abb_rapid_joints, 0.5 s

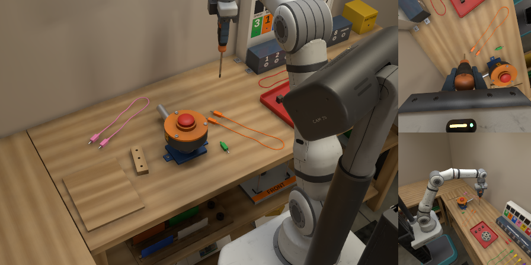R joints 12 25 77 0 78 -78, 622 -115 1129, 1 0 -100, -92 39 -1, 32. Torso joints 469. Base. Camera -334 593 1920, 59 -39 -71, -53 -84 2
MoveAbsJ [11.5,24.7,76.6,0.0,78.3,-78.3], vmax, fine, tool0;
g_MoveTo 31.7;
Set_torso [469.4];
Set_base [0.0,0.0,0.0];

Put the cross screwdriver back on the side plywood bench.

MoveAbsJ [14.0,43.5,50.5,-6.6,84.0,-101.4], vmax, fine, tool0;
g_MoveTo 28.5;
Set_base [0.1,-0.1,0.0];
